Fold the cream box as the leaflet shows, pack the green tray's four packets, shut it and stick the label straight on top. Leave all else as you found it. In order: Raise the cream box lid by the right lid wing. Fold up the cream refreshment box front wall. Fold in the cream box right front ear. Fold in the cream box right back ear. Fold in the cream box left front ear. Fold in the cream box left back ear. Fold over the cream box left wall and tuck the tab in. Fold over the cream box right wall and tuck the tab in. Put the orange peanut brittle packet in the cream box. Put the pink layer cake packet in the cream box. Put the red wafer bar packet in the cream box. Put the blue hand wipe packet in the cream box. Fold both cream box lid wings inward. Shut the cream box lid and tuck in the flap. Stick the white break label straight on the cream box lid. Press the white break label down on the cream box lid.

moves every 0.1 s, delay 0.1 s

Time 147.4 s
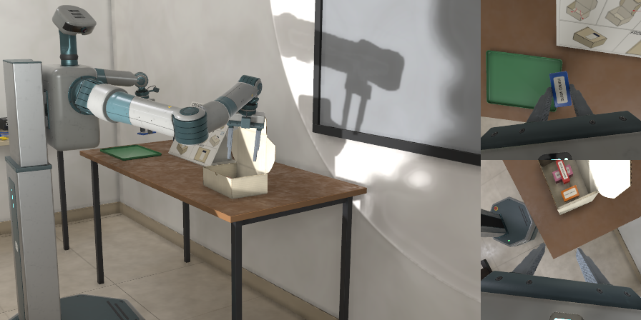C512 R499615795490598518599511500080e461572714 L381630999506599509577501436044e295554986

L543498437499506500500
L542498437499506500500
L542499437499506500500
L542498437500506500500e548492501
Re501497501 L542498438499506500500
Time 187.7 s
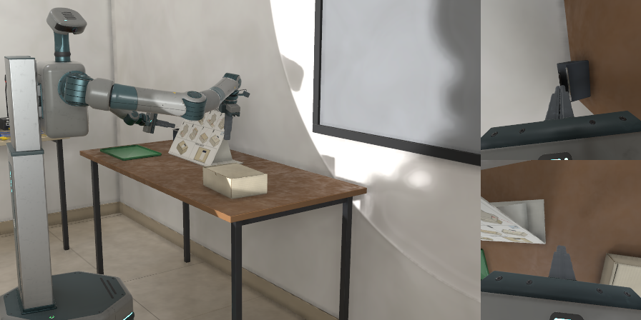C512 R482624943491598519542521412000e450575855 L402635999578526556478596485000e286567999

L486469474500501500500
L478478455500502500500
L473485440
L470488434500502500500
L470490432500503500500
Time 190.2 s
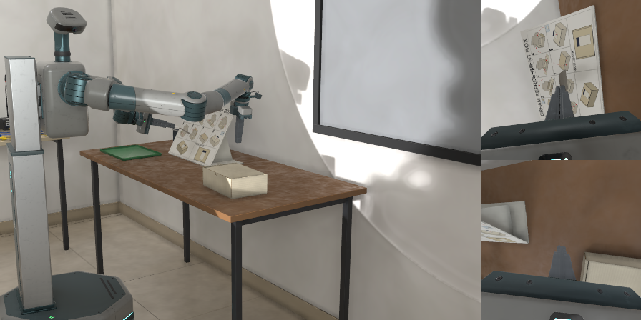C512 R495624924491598519541521411000e451574844 L417618999584527546477596487000e331575999

R511499481 L538500435500502500500e574517453
R508499486 L538500436500502500500e568516450
L537500436500502500500e562514448
L537499436500502500500e556513447
L537499436500503499500e551511445
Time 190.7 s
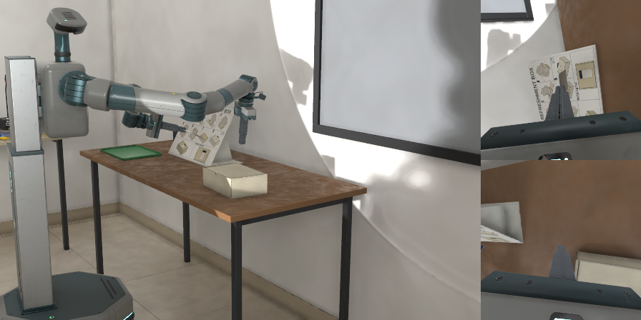C512 R499624918491598519541521411000e451573840 L433619973586527544476596488000e361583999

L538500436e546510445
L539501438500502500500e542508445
L543502441500502500500e537506446
L546504444500503500500e532505447
L550506448e527505450
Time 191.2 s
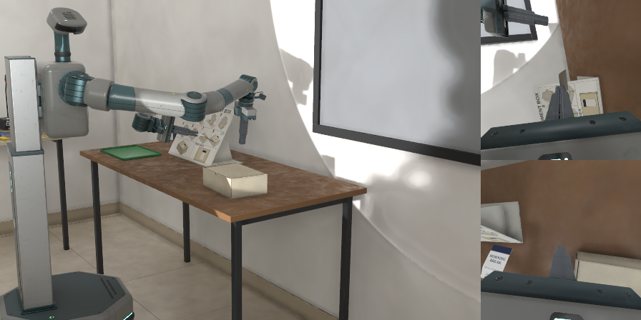C512 R499624918491598519541521411000e451573840 L450619948587527542476596488000e380587999

L553507450e524505450
L554508453e522504449
L552508456e519505450
L537506469e513503464
L520502483
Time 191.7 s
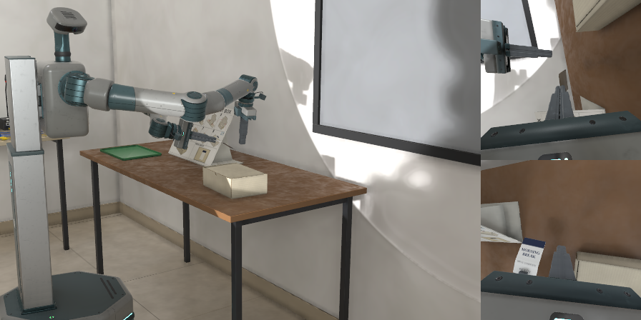C512 R499624918491598519541521411000e451573840 L471623929587527541476596489000e391589983

L507500495
hold
hold
hold
hold
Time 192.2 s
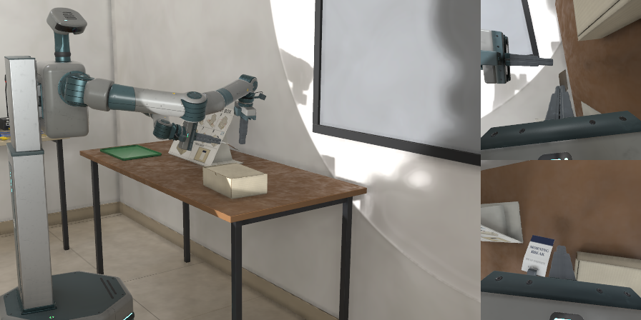C512 R499624918491598519541521411000e451573840 L474623926587527541476596489000e393589979

hold
R498499502 L498499502
hold
hold
hold
hold
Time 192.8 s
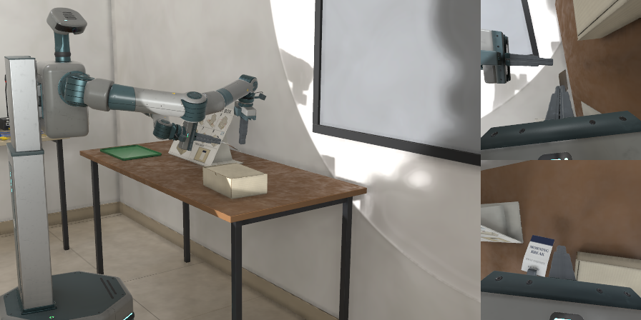C512 R499624918491598519541521411000e451573841 L474623926587527540476596489000e392589979

B499498500
B497490502
B494479504
B491469505
R499499496 B488459506
B486451508
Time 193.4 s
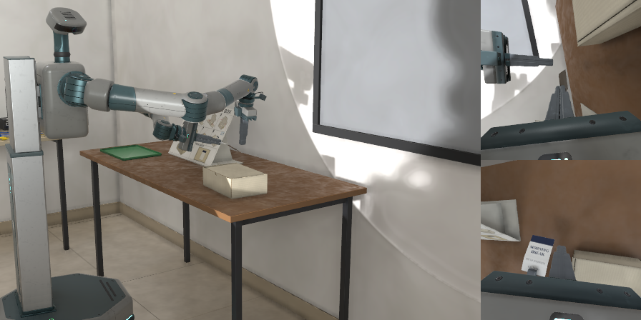C512 R499624913491598518542521412000e453573834 L475623921587527541476596488000e393589972

B484444510
B482439510
B481436510
B481435511
B482436511
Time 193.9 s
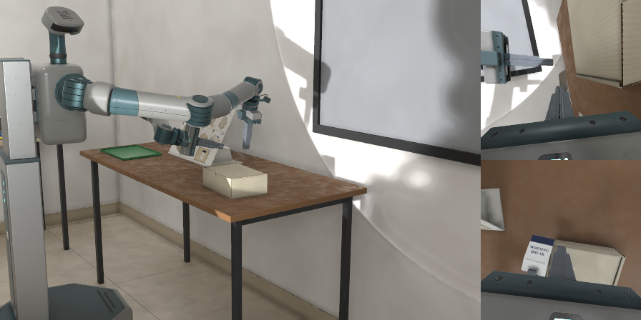C512 R503624888490598518545521413000e460573808 L479623895586527544476596488000e395589944

B483438510
B484443509
B485449508
B487457507
B490466506
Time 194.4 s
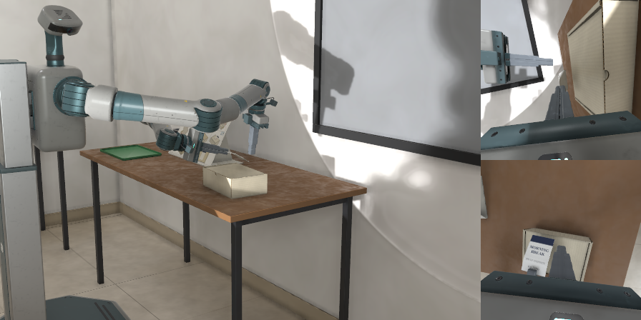C512 R509625862489598518548521415000e468573781 L484623868584527547477596487000e398589915

B493477504
B496488502
hold
hold
hold
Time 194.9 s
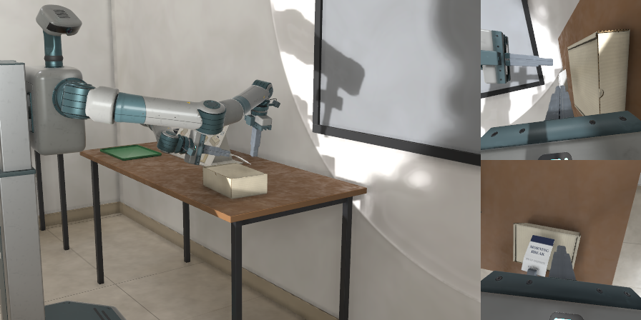C512 R511624854489598518549521416000e471573772 L486623860583527549477596487000e399589905

L499499498
hold
hold
hold
hold
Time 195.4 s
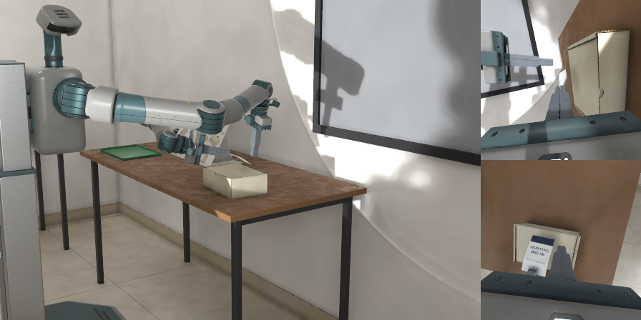C512 R511624854489598518549521416000e471573772 L486623859583527548477596487000e399589904

R495502506 L496499504
R492506511 L495501507
R489510515 L495505507
R488511518 L496510505
R488511518 L497515502
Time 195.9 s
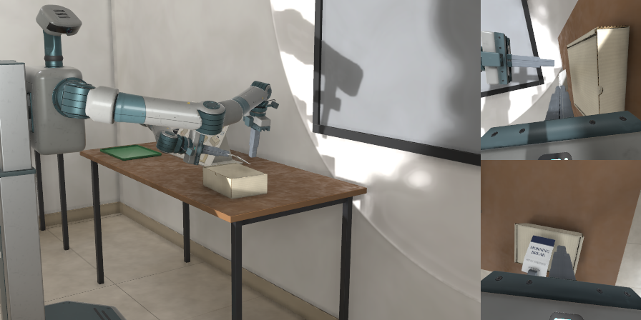C512 R509626856489598518549521416000e470574774 L485624861583527548477596487000e398589906

R488511517 L497519500
R488511517 L495522498
R488511518 L492524496
R488511518500501500500 L492522496
R488511518 L493518497e497510497
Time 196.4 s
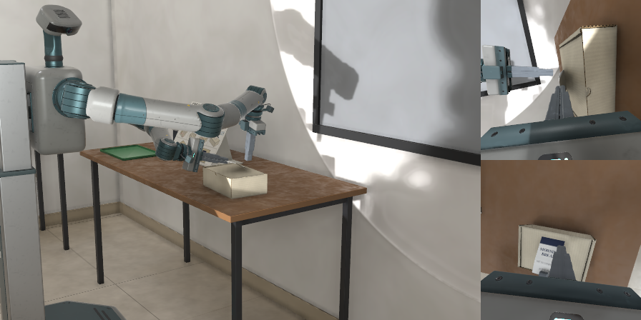C512 R505631863489598518549521416000e469577779 L484632861583527548477596487000e397594905

R488511518 L495515498e498507497
R489512517 L496512498
R492515512500500499500 L497508499
R494519507
R497519502
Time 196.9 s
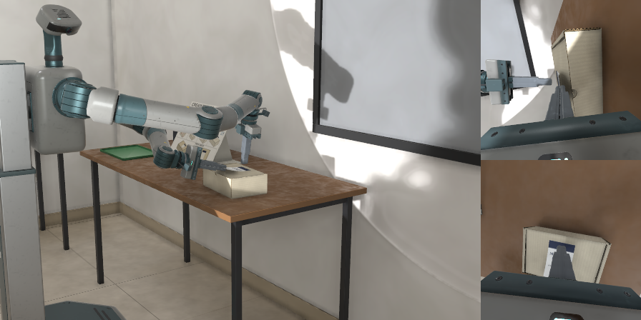C512 R501636870489598518549521415000e468580784 L482638860583526548477596487000e396598904

R498515500
R499509500
hold
hold
hold
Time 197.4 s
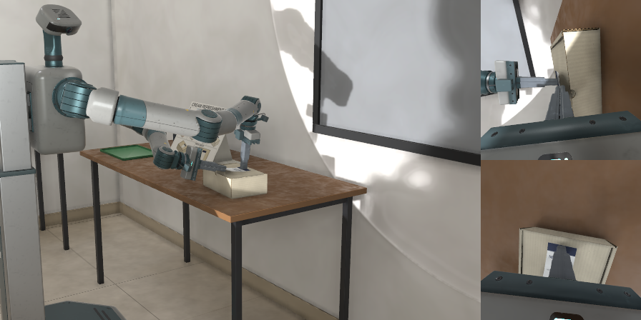C512 R500642871490598518549521415000e467583784 L482639860583526548477596487000e396598903

L498496500
L498494500500500500514
L498494500
hold
hold
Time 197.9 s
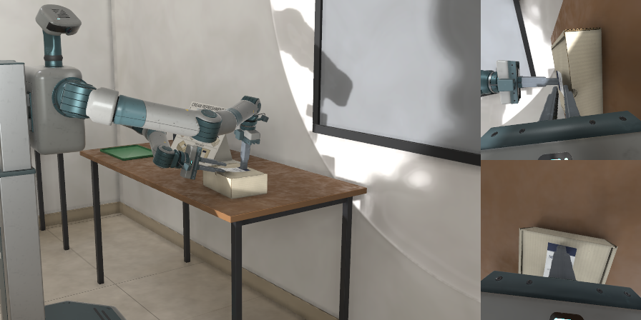C512 R500642871490598518549521415000e467583784 L482638860583527548477596487014e396598904

L497497499
L482495490
L466494481
L460501478e499511492
L466511482e498514491
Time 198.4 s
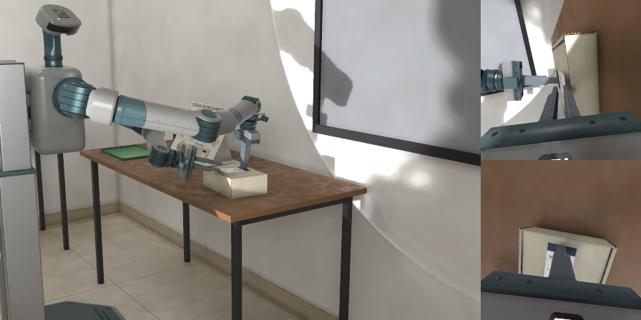C512 R500642871490598518549521415000e467583784 L476636856584527548477596487014e396598903

L482523491e496516492
L496529499e494517494
L507524505e495511498
R497503500 L511514507e497504501
R491503496 L509504506
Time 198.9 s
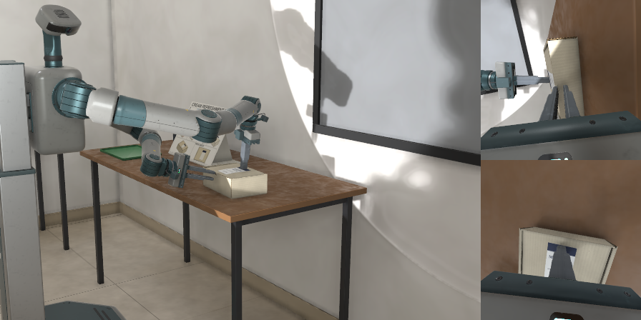C512 R500642871490598518549521415000e467583784 L471645854583526548477596487014e394604900

R483503492 L505501504
R476503487
R473504485e502509478
R472503485e502507479
R472503485
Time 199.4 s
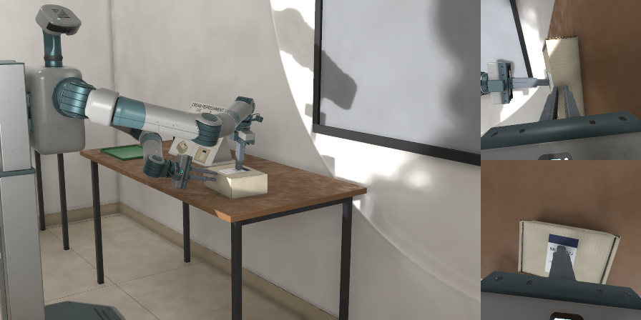C512 R495642868491598519549520415000e467585778 L473646855583526549477596487014e394604900

R471503485
R471503485
R472503485
R473503486
R480502489
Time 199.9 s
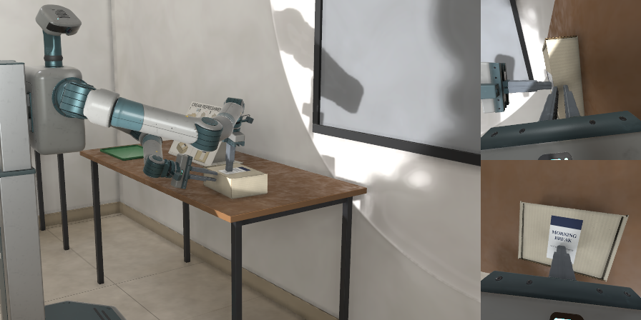C512 R485642862491598519549520415000e468588769 L473646855583526549477597487014e394604900

R486502493
hold
hold
hold
hold
R499478497
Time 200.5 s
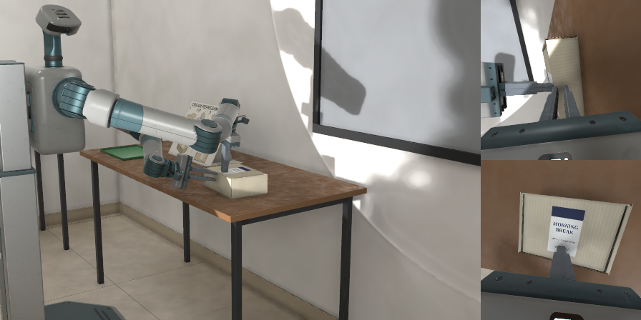C512 R481642860491598519549521415000e468589766 L473646855583526549477596487014e394604900

R502456493499500501510 L496499501
R511441482 L481499505
R519442468500500500535 L463497511499500500508
R527450455e507471469 L454496527e483500535
R532457448500500500525 L454495543500500500519e477495548
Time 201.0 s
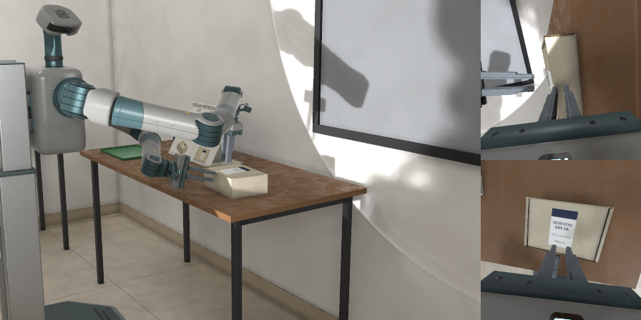C512 R484628855490598518549520415036e470582763 L469646856583527548477596487022e393605903

R534462444 L457494557e472489557
R533466446 L460494563500500500519e467487561
R524475460 L460494565e463485561
L463494561e462485556
L472495544e471488540
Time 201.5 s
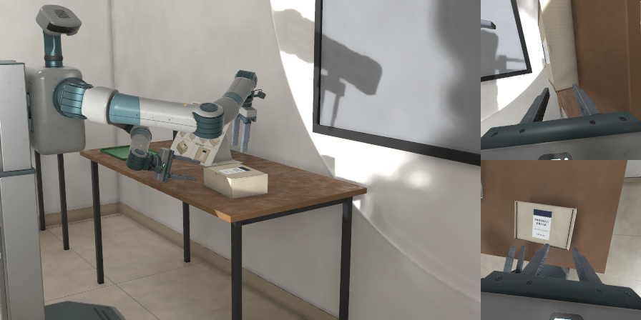C512 R497613834490598518549521415061e471572748 L452644877584527548476596487060e382601925

L484497525
hold
hold
hold
hold
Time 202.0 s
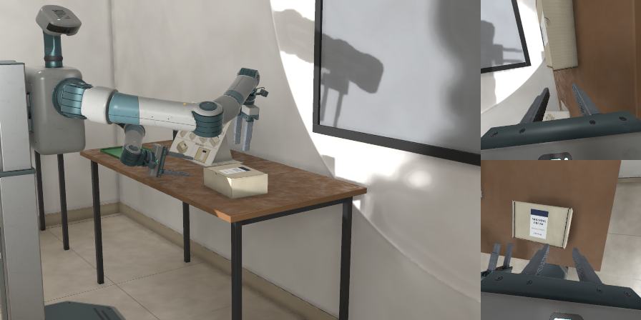C512 R499612832490598518549521415061e471572747 L445643888584527548477596486060e374598935

hold
hold
hold
hold
hold
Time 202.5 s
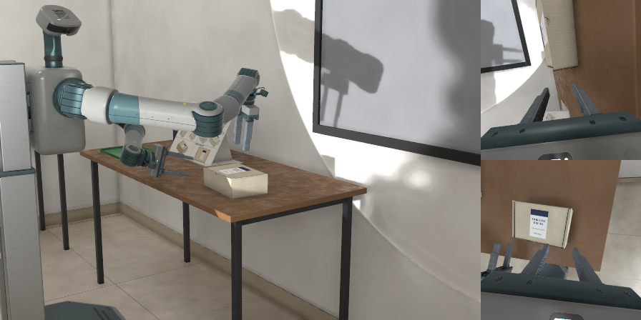C512 R499612832490598518549521415061e471572747 L445643888584527548477596486060e375598935

hold
hold
hold
hold
hold
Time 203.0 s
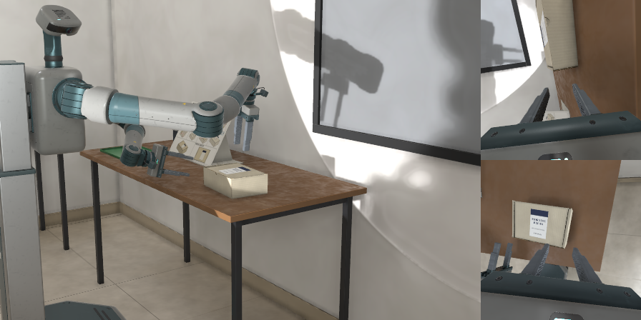C512 R499612832490598518549521415061e471572747 L445643888584527548477596486060e375598935

done
